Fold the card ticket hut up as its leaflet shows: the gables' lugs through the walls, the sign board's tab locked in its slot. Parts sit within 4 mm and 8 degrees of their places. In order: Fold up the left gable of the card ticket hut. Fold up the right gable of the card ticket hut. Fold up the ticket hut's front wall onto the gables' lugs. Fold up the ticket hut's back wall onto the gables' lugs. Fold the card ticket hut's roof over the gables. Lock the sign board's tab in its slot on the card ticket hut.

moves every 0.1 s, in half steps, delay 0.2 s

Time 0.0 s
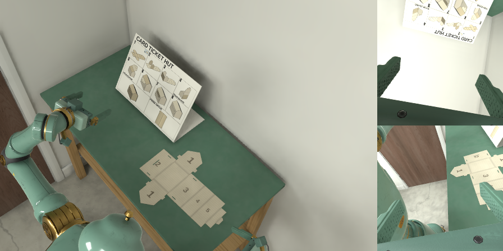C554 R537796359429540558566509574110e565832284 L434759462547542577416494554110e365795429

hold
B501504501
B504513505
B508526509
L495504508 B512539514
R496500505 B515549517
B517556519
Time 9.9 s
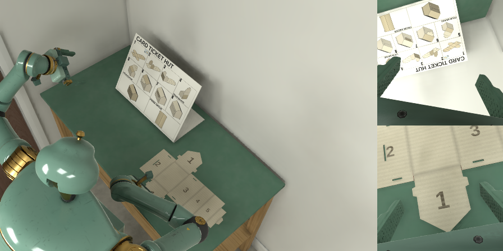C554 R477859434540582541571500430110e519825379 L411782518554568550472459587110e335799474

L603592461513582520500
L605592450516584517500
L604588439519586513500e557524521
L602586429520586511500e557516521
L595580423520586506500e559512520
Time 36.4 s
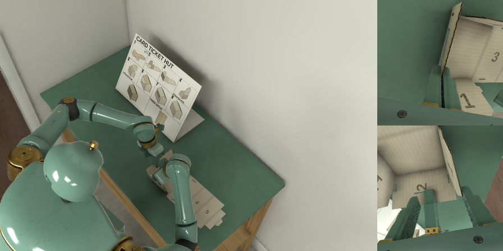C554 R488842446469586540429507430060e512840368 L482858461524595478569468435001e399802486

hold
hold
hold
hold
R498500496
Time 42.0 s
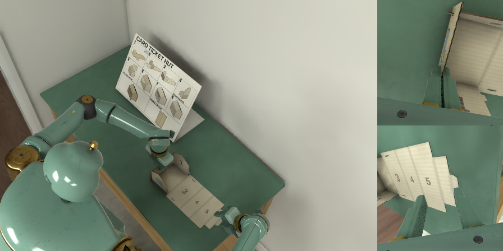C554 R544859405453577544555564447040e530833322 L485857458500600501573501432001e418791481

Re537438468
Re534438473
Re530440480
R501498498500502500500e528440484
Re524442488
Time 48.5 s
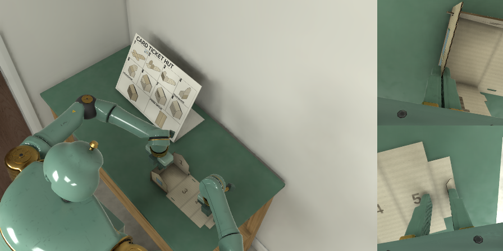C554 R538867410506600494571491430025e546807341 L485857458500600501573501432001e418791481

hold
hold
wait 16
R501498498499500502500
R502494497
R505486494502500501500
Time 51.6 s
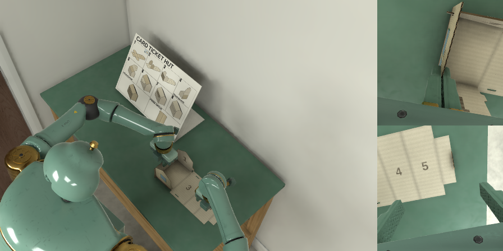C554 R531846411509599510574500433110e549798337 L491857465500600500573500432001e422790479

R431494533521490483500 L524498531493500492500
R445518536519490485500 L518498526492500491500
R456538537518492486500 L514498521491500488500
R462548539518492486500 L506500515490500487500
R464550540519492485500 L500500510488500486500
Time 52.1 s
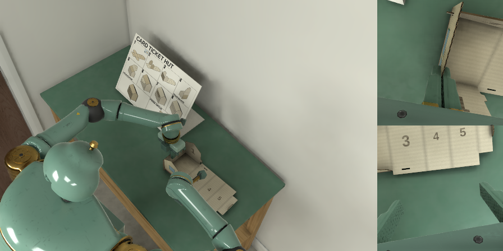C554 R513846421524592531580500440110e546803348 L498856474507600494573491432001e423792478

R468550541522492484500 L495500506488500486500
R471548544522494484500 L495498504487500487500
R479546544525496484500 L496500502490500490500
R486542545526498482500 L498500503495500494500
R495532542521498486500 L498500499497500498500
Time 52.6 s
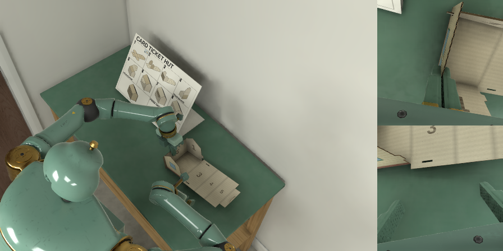C554 R505858431532582547583500444110e538818355 L497857476517597484571477434001e416796481

R503520538516498489500
R511510534509500495500
R518506532
R519502525501500498500 L501498498503500502500
R512498517 L502498497508500506500
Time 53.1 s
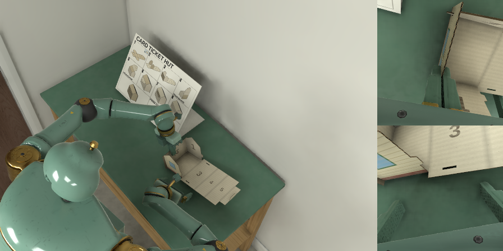C554 R505864442539571558583500444110e534822358 L497857476519597482571474434001e415796482

R504496508 L505500494513500513500
R499498504 L506500492518500516500
R495496506 L508498493518500519500
R491492508 L506498492517500518500e542486475
R487482513 L505500494513500513500
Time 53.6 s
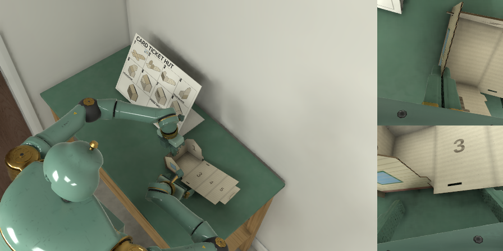C554 R507864445540571558583500444110e534821360 L498857475509599492573488432001e423792478

R482476517 L501500496510500510500
R478474521
R477476523501500498500
R476478524505502496500 L501500498500502500500
R476482524506504495500
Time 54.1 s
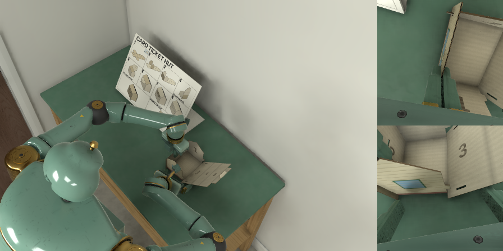C554 R503859450540571558583500444110e531821366 L499857474500600501574501432001e428790474

R480488522508508493500
R487490520512510491500 L498500499
R496490515513514490500
R501492508513518490500
R502494507509516492500
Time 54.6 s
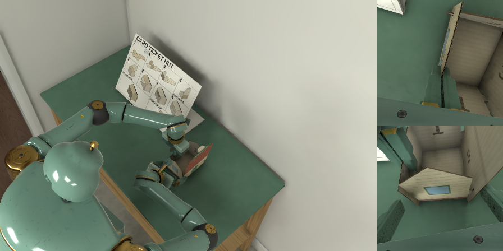C554 R498855456548564561579500438110e525824373 L499857474500600501573500432001e429790474

R502496504505510494500
hold
R500498500501502498500
hold
R498498499500500500478
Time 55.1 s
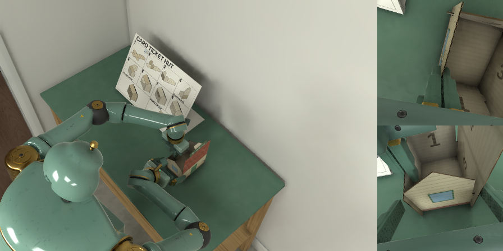C554 R499854457557558559572499431110e521827375 L499857474500600501573500432001e428790474

hold
hold
hold
hold
R497500500502500501496
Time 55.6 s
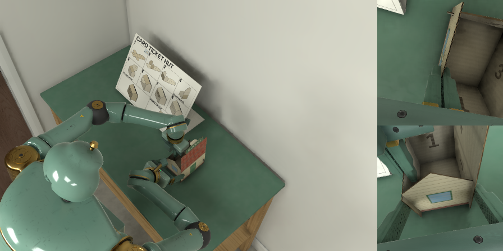C554 R499854457557557558572499430090e521827375 L499857474500600501573501432001e428790474

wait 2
L500500497500500500540
L500500497500500500540
L500498500500498500532
L500498500
L498486499498500499500
L497468500494500495500
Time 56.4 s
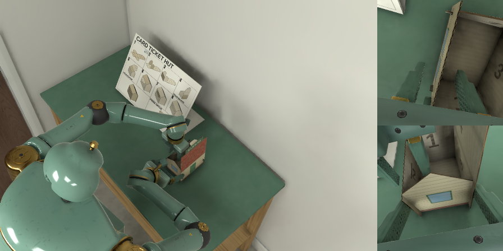C554 R499854457557557559572500430090e521827375 L499857474500600501573501432044e428790474

L498442503490500490500
L499420502487498485500
L501412498483492479500
R500500500500498500500 L505418494478486476500
R500500500500496500500 L509426492477484474500
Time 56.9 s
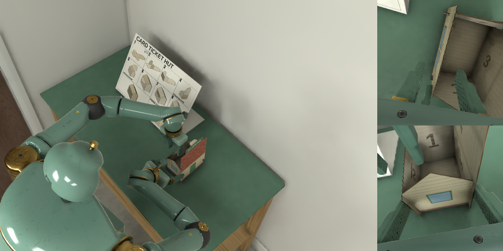C554 R499854457557557559572500430090e521827375 L499843474509599493573489433044e421784480

R502500497500492500500 L511430493478484473500
R505500496500490500500 L516426492480486474500e469510514
R508500496500488500500 L523420487480488477500
R506500495502486501500 L533414483482492478500
R508500493500484503500 L544410476486496479500
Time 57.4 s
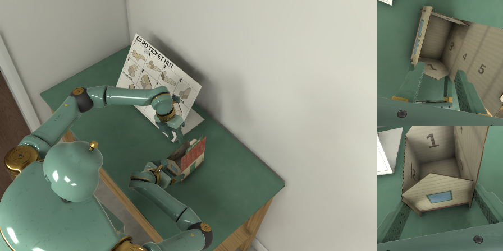C554 R500854456553557563577499436090e524825373 L503821472536590477575457450044e413785484

R506500495499486502500 L557420469489500484537
R504500495500490500500 L570440456493500489500
R502500497e510488497 L578462449495500494500
L580476446
L572492452500500497500
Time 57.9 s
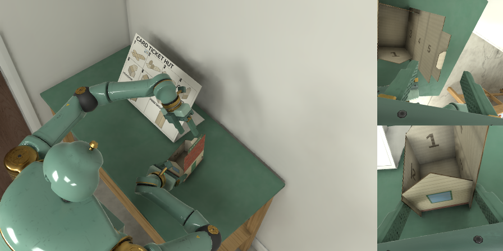C554 R501854455546557568583500444090e530820369 L517804464547583470570444455081e424779478

L558510461
L533524477
L505536496
L474538518502498501500
L447530535503500502500
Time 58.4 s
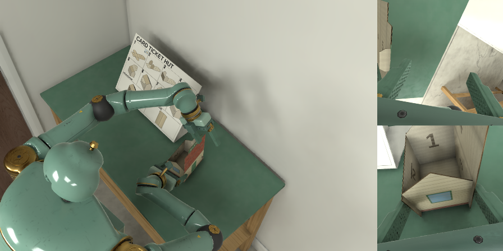C554 R501854455546557568583500444090e530820370 L531805455548582469569443456081e435779469

L434524543504500505500
L434526543505500506500e448520538
L441536537505500509500
L446544534505500509500
L451552530507500511500
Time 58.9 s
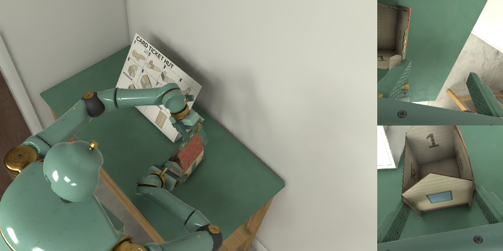C554 R501854455546557568583499444090e530820370 L516815465544585472572448454081e422784479

L455558528506500512500
L463564525504500511500
L471566518504500508500
L477564513
L487558507
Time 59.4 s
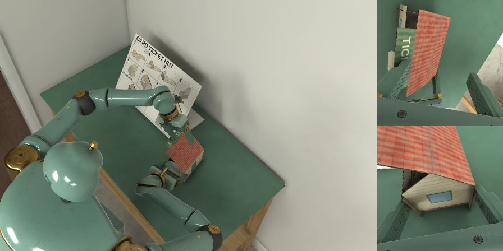C554 R501854455546557568583499444090e530820370 L505830472537590477576457452081e414790483

L495550504
L501540498
L504532495
L504528495
L505522496
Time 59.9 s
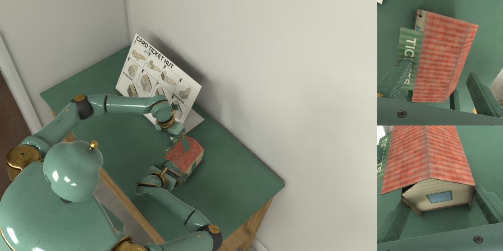C554 R501854455546557568583499444090e530820370 L504842473536591477576457451081e412796483

L505520496
L502516497500500497500
L502508497496500495500
L501502498496500495500
L501502498496500495500
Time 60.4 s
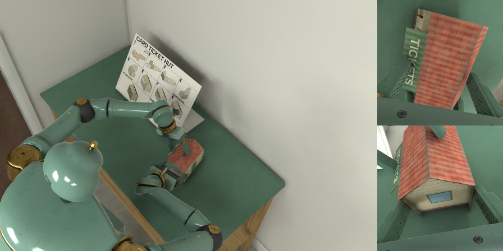C554 R501854455546557568583499444090e530820370 L505848472537590477576457451081e413799482

hold
hold
hold
L500500500496500495500
L498498499493502489500
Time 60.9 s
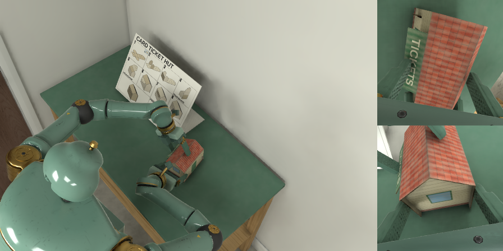C554 R501854455546557568583499444090e530820370 L505848472539588475575453452082e412800482

L497496500491502485500
L497496500489500484500
L497496500491500485500
L500496500493500489500
L501496498495500494500
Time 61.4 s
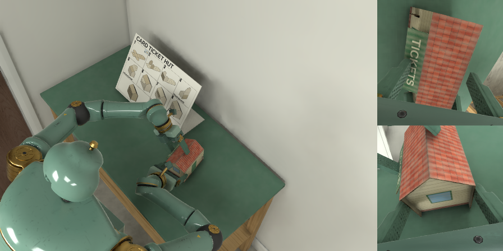C554 R501854455547557568583499444090e530820370 L504847473549581469568442456081e406804483

L502494497496500495500
L502494497
L502494497
hold
hold
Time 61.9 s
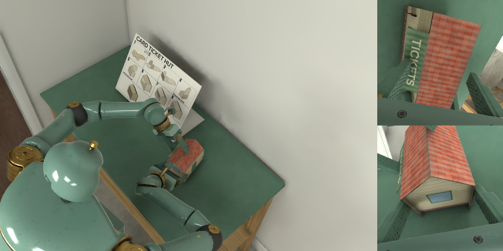C554 R501854455547557568583499444090e530820370 L504846473551579467567439457082e405805483

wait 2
L501498498
hold
L502498497
L502500497500500500500
L504500495
L504500495502500501500
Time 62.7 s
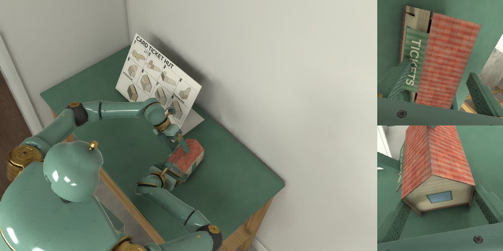C554 R501854455547557568583499444090e530820370 L505846472551579467567439457082e406805483

L504500495
L504502495502500501500
L502504497
L502504497500500503500
L502504497500500503500
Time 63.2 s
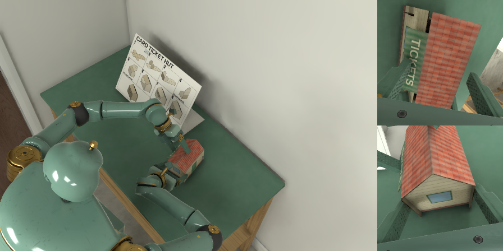C554 R501854455547557567582499443090e530820370 L505846472550581468568441456082e407805483

L502506497502500504500
L502508497504500505500
L502510497505500506500
L502514497505500509500
L502514497507500511500
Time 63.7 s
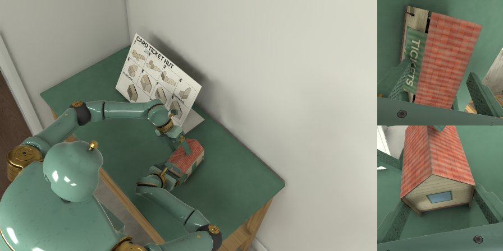C554 R501854455547557567582499443090e530820370 L506847472546584471570446454081e409803482

L504510498508500509500
L504506498505500506500
L504506495504500505500
L504504495
L505502496502500501500
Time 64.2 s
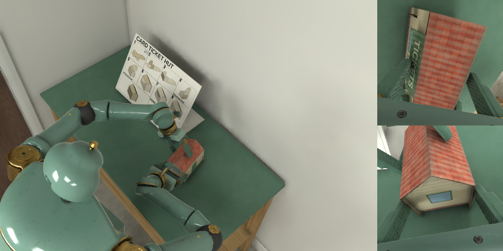C554 R501854455547557567583499443090e530820370 L507850471538589475574454451082e414800481

hold
hold
L501500498500500500500
hold
hold
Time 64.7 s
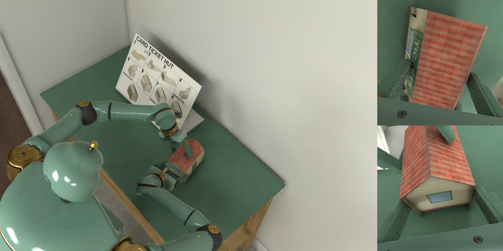C554 R501854455547557567582499443090e530820370 L507850471537590476575456451082e415800481

L502500497500500500500
L504502495502500501500
L506502495
hold
L506500495496500495500
L508498493495500491500
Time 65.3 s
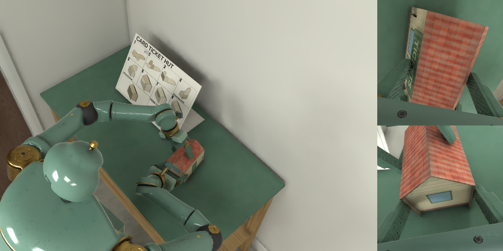C554 R502854455547557567582499443090e530820370 L508850470536590477576457451082e416799480

L508498493493500489500
L507498491493500489500
hold
L506498492
hold
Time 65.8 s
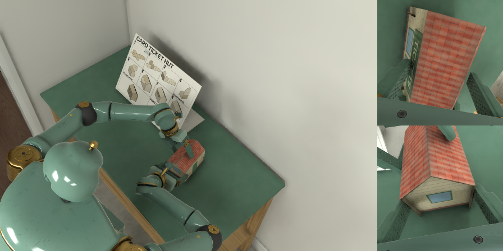C554 R502854455548557567582499442090e530820370 L508850470541588474574452452083e415801481

hold
L498496496493500492500
L492494501490500487500e471528505
L489492504489500484500
L488492506491500485500
L492494504495500491500
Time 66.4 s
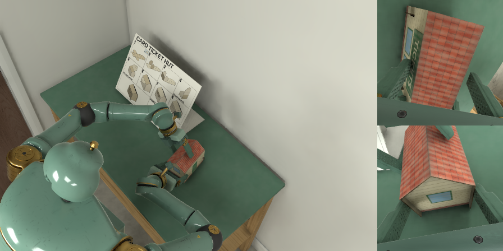C554 R501854455547557568582499443090e530820370 L507849471546584470570445454082e410805482

hold
hold
hold
hold
L500500500502500504500
L501502498505500509500
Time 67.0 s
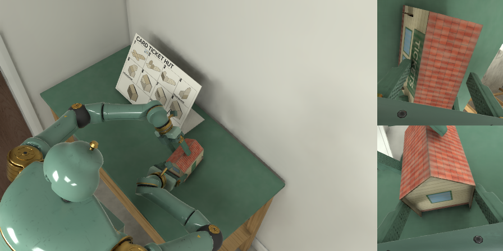C554 R501854455546557568583500444090e530820370 L506848471549581468568441456081e408806482

L505504496509500512500
L504506495510500513500
L505506496510500513500
L502504497507500513500
R500500500 L502502497505500509500
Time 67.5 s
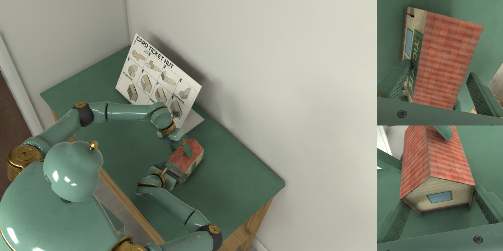C554 R501854455546557568583499444090e530820370 L507850471540588475574453452082e413802481

hold
L501500498503500502500
L502500497
hold
hold
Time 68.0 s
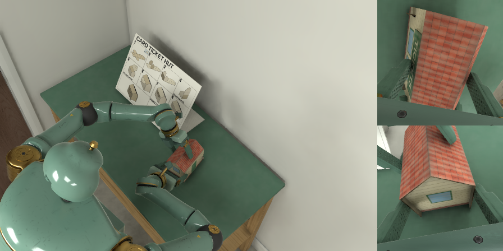C554 R501854455547557568583499444090e530820370 L507850471536590477576457450082e416800480

hold
L501500498500500500500
L501500498500500503500
L501502498502500504500
L501502498502500504500
L501502498502500504500
L501502498503500502500
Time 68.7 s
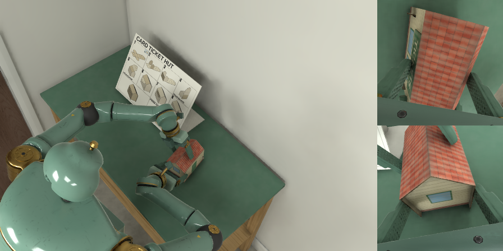C554 R501854455547557568582500443090e530820370 L508850470534592478577460450082e418799480

hold
hold
L497500500496500495500
L494496501491500488500
L493492502488500483500
